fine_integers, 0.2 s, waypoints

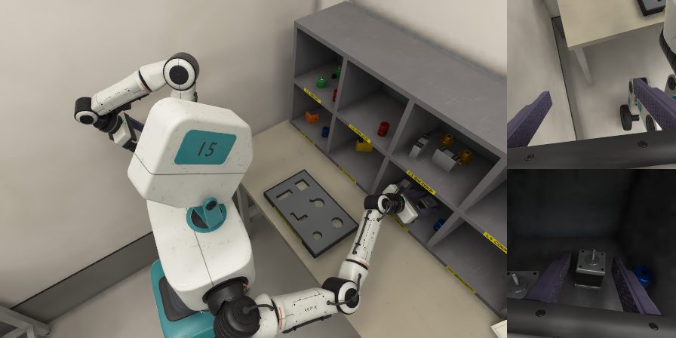R 803 -108 884, 90 -8 -44, -9 -100 0, 64. L -1 401 1061, 53 2 -85, 4 -100 0, 128. Camera 53 -430 1847, 21 59 -78, 92 -40 -5
80273,-10767,88431,26195,-1219,16405,6403,-137,40132,106051,-30089,-635,-8669,12800

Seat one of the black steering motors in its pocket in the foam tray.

81192,-10747,87828,26163,-1225,16357,6403,-125,40112,106048,-30135,-626,-8489,12800
